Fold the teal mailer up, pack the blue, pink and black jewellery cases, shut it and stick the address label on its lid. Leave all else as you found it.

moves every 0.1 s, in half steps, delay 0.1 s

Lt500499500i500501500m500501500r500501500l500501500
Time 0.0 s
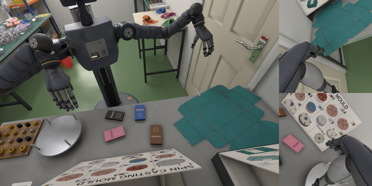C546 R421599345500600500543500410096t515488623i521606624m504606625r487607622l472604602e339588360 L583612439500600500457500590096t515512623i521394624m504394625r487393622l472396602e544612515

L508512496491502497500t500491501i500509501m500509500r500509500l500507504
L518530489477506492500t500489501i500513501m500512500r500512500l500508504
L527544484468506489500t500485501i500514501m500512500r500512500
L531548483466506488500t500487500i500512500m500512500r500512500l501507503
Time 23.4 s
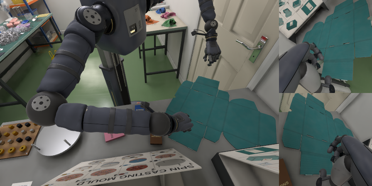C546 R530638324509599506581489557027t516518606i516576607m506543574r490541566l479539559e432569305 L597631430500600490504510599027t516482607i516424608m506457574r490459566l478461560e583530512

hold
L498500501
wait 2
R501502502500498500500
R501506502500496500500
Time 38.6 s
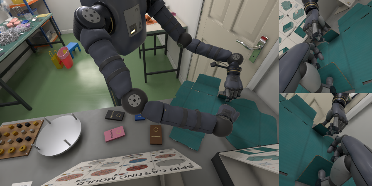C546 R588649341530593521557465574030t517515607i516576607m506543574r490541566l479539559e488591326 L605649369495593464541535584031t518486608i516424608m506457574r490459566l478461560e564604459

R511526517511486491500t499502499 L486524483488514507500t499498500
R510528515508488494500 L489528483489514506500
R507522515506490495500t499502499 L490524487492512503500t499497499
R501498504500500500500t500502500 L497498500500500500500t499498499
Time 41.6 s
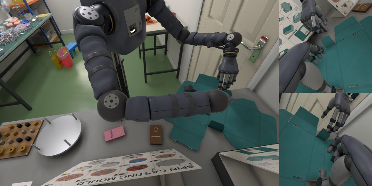C546 R572629344512599512568483571027t516518607i516576607m506543574r490541566l479539559e474577311 L596629382494598483533518593096t515511623i520397625m504399626r487408624l473418610e566604473

Lr500490498l501489495
R485504494500502500500 L488500497506502498500t500494501i500507500m500506500r500505499l501509503
R451516473496506498500 L453502489516504495500t500485501i500516501m500512500r500510499l500504502
R419528454493510498500 L430512481522506493500t500483501i500515501m500512500r500511500l500506503
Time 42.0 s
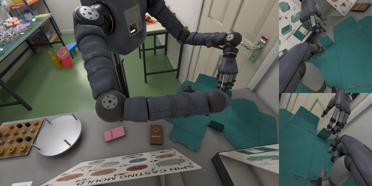C546 R570630342512599512569483570027t516518607i516576607m506543574r490541566l479539559e473577311 L594629381495599487534514593095t515509624i521400625m504399625r488400622l472405606e566604473

R405530447493512498500e403488477 L434534480519506492500t500487500i500506500m500512500r500511500l500505502
R409532449493512498500e405484483 L455554484513504495500i500505500m500505500r500505500
R415534452494510499500e411486491 L478568492m500505500r500505500
R421540458494510499500e424490496 L493574495502500499500t500496500i500502500m501500500r500502500
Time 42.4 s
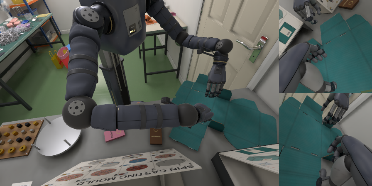C546 R550637331515599505575486565027t516518607i516576607m506543574r490541566l479539559e453575306 L581638378500600500538500592067t515493624i521412625m504411625r488411622l472411609e564606470

R434552461496508498500e438498502 L496574495t500499500i500501500m500503500
R446564466e462510507 L495564494
R460572475500502500500 L498544497m500502500
R475566484 L500528500
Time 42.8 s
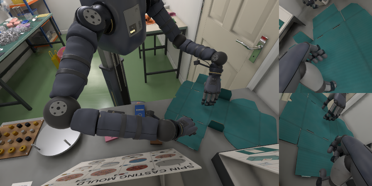C546 R536649322516599502578486562027t516518607i516576607m506543574r490541566l479539559e439575306 L581653377500600500538500593063t515492624i521414625m504414625r488413622l472412609e559610469

R491546495 L501522502
R498528501 L501522502
R501522502 L501528504
R503520500 L501534504
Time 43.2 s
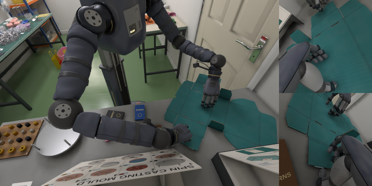C546 R533658321516599502578486561027t516518607i516576607m506543574r490541566l479539559e438580308 L581655376500600499538501593063t515493624i521414625m504415625r488413622l472412609e558610468

Lt499500501
Lt499499501m499498501
Lm499497501
hold
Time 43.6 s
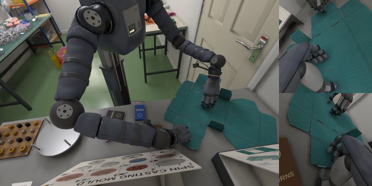C546 R533660322516599502578486561027t516518606i516576607m506543574r490541566l479539559e439581309 L580655376501600499538500593063t515493624i521415625m504416625r488413622l472412609e558610468

R506504501 Lt499498501i500498501
R508504504 Lm499496501
R512504509
R513504510 Li501497500m500496501
R513502510 Lt499501500m500497501
